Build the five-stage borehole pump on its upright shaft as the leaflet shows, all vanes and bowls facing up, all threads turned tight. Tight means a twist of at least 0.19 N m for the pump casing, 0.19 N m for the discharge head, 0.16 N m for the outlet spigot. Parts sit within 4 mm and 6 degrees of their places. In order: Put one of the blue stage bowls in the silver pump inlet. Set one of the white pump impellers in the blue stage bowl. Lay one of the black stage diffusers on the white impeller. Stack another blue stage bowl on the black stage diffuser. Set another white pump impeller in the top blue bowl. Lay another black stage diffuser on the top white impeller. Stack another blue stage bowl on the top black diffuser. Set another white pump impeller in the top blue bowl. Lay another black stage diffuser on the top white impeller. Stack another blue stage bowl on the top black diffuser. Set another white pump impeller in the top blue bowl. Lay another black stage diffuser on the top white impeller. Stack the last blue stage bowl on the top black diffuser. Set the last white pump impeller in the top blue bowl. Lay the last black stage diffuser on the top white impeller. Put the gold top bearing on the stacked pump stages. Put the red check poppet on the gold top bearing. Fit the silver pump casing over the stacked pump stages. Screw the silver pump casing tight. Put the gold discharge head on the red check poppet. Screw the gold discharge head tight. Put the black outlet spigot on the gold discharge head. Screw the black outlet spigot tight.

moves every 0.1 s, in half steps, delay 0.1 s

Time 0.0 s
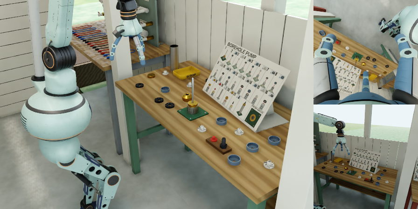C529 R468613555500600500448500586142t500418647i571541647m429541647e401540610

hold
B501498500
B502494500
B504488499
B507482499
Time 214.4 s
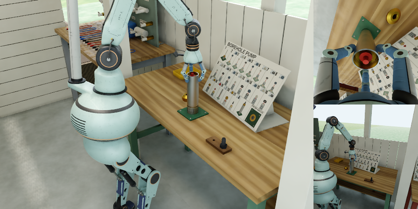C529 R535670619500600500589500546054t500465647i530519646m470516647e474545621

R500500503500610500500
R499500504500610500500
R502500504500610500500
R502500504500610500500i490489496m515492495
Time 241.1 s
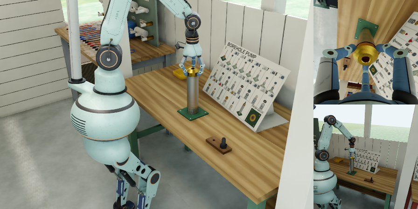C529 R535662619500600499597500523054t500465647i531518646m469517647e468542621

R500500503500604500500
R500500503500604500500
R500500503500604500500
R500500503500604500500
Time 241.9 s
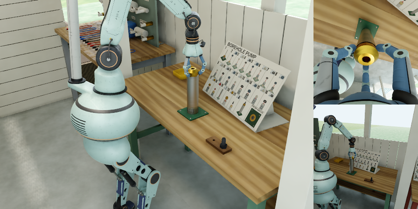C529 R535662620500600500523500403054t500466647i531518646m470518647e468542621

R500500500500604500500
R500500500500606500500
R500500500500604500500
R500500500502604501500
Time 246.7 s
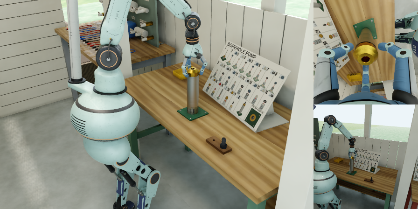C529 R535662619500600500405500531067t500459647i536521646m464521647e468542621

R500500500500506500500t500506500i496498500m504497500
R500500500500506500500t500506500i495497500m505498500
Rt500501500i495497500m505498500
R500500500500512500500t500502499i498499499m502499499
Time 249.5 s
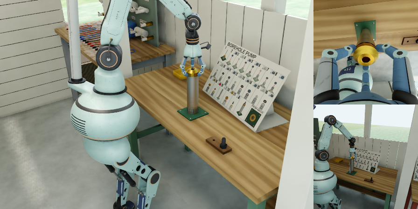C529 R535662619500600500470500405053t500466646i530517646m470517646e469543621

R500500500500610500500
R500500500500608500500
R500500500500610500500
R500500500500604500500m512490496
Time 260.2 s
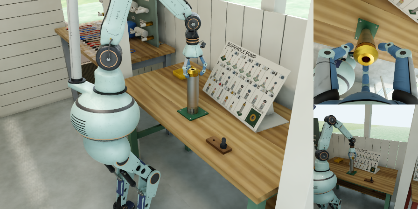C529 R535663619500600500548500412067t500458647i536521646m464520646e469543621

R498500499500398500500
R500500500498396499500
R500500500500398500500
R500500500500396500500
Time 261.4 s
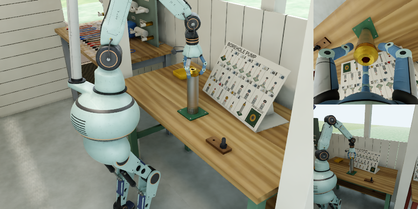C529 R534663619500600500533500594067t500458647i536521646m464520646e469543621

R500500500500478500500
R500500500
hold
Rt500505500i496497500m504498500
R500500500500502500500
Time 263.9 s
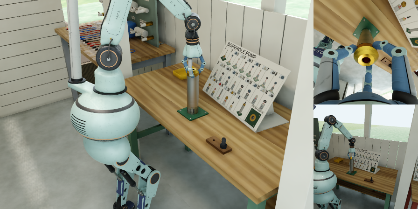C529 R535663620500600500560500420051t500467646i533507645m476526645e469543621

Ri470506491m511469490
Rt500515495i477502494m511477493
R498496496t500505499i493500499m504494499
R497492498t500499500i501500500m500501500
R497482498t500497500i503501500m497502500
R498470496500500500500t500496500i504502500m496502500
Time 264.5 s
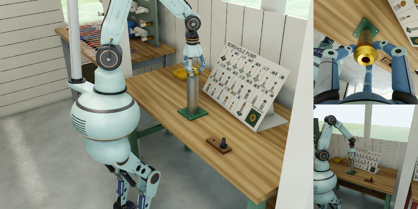C529 R535662620500600500560500420054t500465647i534508646m475526646e469543621

R503456487500490500500t500492499i505508500m490500500
R507448475500480500500i503512501m491497501
R517464447500470500500t500496500i501510501m492496501
R524490422500464500500i499506500m496496500
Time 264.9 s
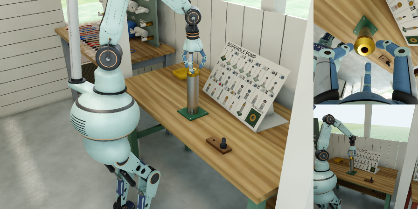C529 R535654617500600500565500424067t500458646i539515646m467526646e464541620

R527518411500464500500i499502500
R528538413500462500500i499501500
R526550416498462499500m499499500
R526554419498462499500
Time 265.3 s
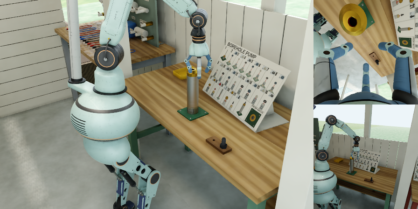C529 R540656599500600501583501445070t500457647i538521647m463522646e471543615

R524556422497462500500
R523560419497462500500
R524560422498464499500
R524560422498464499500
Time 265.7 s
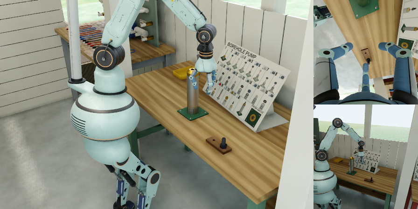C529 R545668582499600501596501471070t500457647i537521647m463521646e484549607

R525558423498462499500
R524558425498462499500
R524558422498462499500
R524558422498462499500
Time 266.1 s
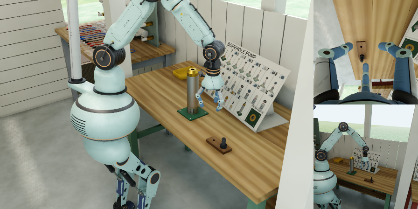C529 R551682563499600501600501502070t500457647i537521647m463521646e498561593

R524560422498464499500
R523558426498464499500
R518550435498462499500
R515538448500462497500
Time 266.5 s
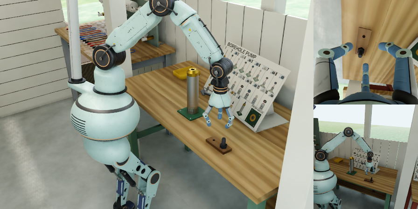C529 R556693548499600501597501526070t500457647i537521647m463521646e505571584

R512524466500468497500
R506516479498476499500
R503506492498488499500
R501502498
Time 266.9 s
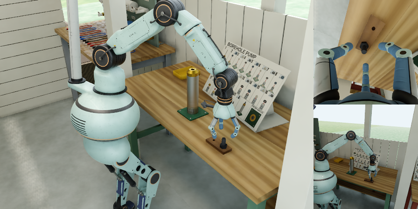C529 R558700539500600501588500548070t500457647i537521647m463521646e508577578

hold
hold
R502516497500506500500t500512500i490494500m510494500
R503532492500512500500
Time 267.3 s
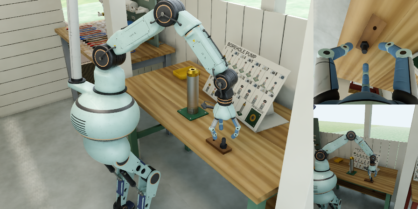C529 R558700539500600500587500549069t500457647i537521647m463521646e508578578

R505544491t500512500i489494500m510494500
R502546494i495498500m504498500
R501542498t500504500i496498500m504498500
R500534500t500505498i494497498m506497498
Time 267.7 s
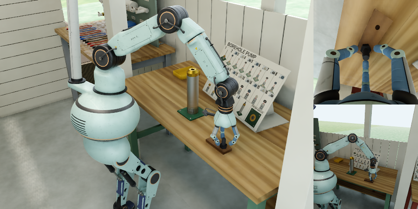C529 R559710538500600501589500545043t500471647i526515647m473515646e511585575

R500522500t500501500i498499500m502499500
R500510500
R500504500
hold
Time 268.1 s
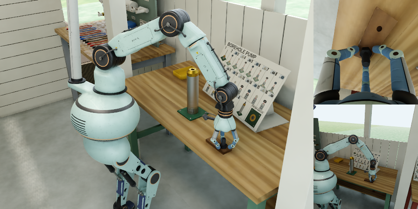C529 R559713538500600500589500545039t500473647i524514646m476514646e512587575

hold
hold
R500500500500502500500t500505500i496497500m504498500
hold
Rt500505500i496497500
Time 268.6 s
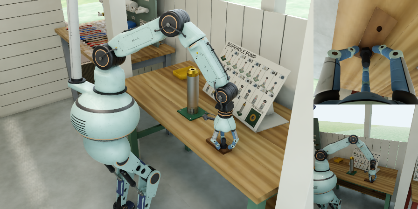C529 R559714538500600500590500544033t500476647i521512647m478513646e512587575

Rt500505500i495498500m504498500
Rt500505500i495498500m504498500
Rt500505500i495498500m504498500
Rt500500499i500499500m504498501
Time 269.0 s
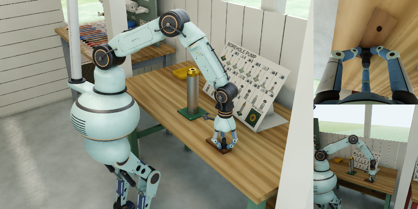C529 R559714538500600500590500544026t500480647i518511647m481511647e512587575

R500500500t500504498i495496497m504498498
R500498500t500509496i489493494m510494495
R500492500t500513495i484491492m513492492
R500484500t500510496i488493494m510494495
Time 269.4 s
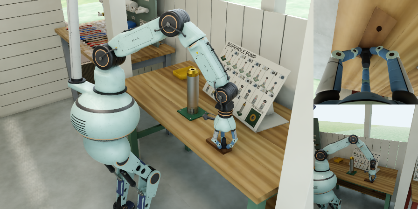C529 R559713538500600500590500544023t500481646i517510646m483510646e512587575

R500474500500498500500m510494495
R499464504500488500500
R497456510499478502500
R494454521499470502500
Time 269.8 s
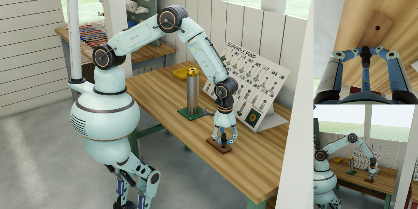C529 R559705539500600500585500552023t500481646i517510646m483510646e510581577

R490456533500466500500
R489458540500464500500
R488460544500462500500
R487464546502462501500
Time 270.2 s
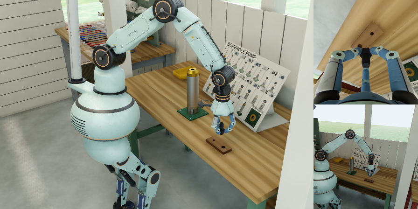C529 R557697545500600499571500570023t500481646i517510646m483510646e507574582

R485462544502464501500
R486462543500464500500
R487464546500464500500
R487464546502464501500
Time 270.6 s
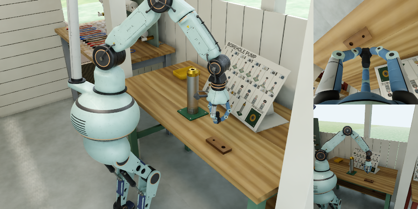C529 R554689555501600500549500587023t500481646i517510646m483510646e502566589

R487462546502462501500
R485462544500462500500
R486462543500464500500
R488462544502464501500
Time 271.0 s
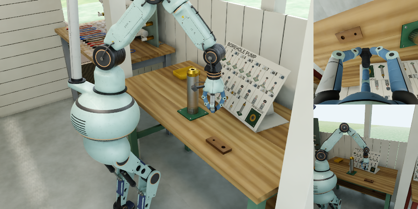C529 R551681565501600500523500597023t500481646i517510646m483510646e496559596

R487462546502462501500
R487462546500462500500
R487462546500462500500
R485462544500464500500
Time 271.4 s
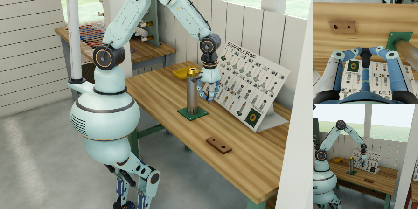C529 R548673575501600500495500600023t500481646i517510646m483510646e490553602

R485462544500464500500
R487462546500464503500
R488464544500464503500
R487464546502462501500
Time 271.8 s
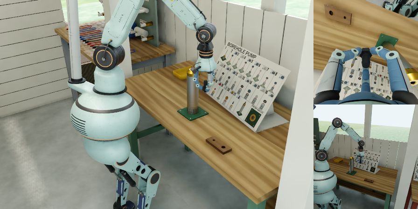C529 R545665584500600500468500595023t500481646i517510646m483510646e482548608

R485464544500464500500
R486466547500464500500
R486466550500462500500
R485470552502462501500
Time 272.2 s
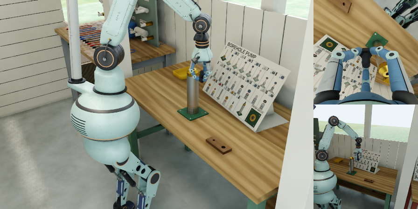C529 R542656596500600499440501580023t500481646i517510646m483510646e472543615

R484474549502464501500
R485474552502464501500
R483476553500462500500
R483482553500462500500
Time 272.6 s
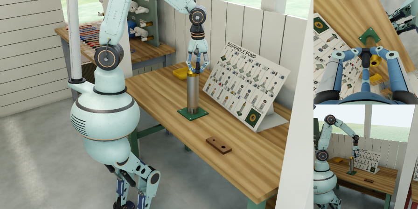C529 R539651606500600499423500563023t500481646i517510646m483510646e467542617

R483488553502464501500
R486492547502464501500
R489496540503464500500
R493498525503470500500
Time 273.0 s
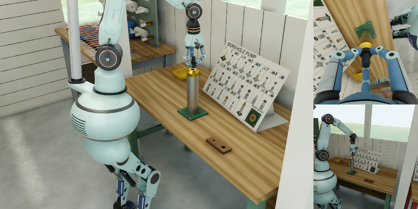C529 R535649616500600499408500539023t500481646i517510646m483510646e462540620

R496500515500476500500
R498500506500486500500
hold
R500500500
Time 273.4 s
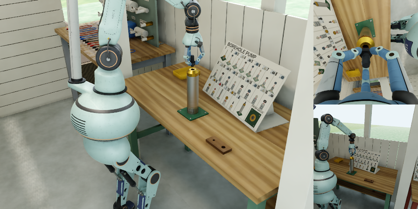C529 R535649619500600500403500525023t500481646i517510646m483510646e460540620

hold
R500502500
R500508500
R499514502
R500516503i490492495m511494494
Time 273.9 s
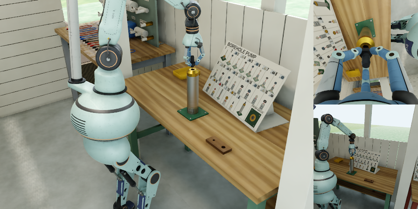C529 R534650619500600500403500526023t500481646i517510646m483510646e461540620

R502516501
R501514498
R500512500
R500508500
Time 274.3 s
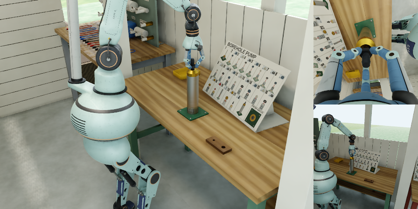C529 R535653619500600500403500526023t500481646i517509647m483510646e463541621

R500506500i487493494m510493495
Rt500511495i485492493m511492494
Rt500513494i484492492m513491493
Ri483491491m514491492
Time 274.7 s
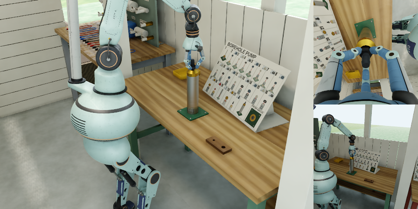C529 R535654619500600500403500526022t500481646i517509646m483510645e463541621

R499502502
R499502502500508500500t500514493i482490490m515490491
R499502502500544500500t500515493m516489491
R499502502502582501500i481490490
